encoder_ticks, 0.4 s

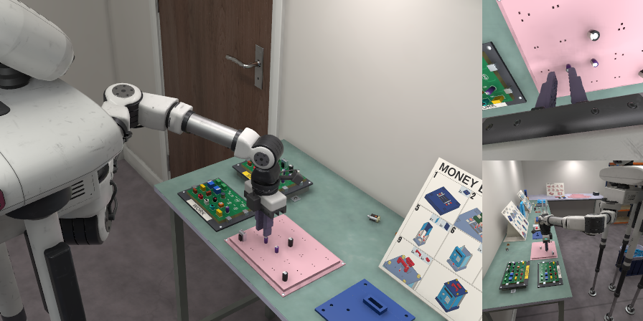R joints -48 100 97 115 84 79 -57, 681 -69 52, 0 0 -100, -15 -99 0, 20. Torso joints 601. Base. Camera -142 -839 953, 59 61 -53, 72 -69 1
1505,3187,3157,3355,3001,2949,1397,20,601,0,0,2048

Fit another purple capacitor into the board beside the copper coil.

1522,3182,3162,3352,3006,2945,1387,20,601,0,0,2048
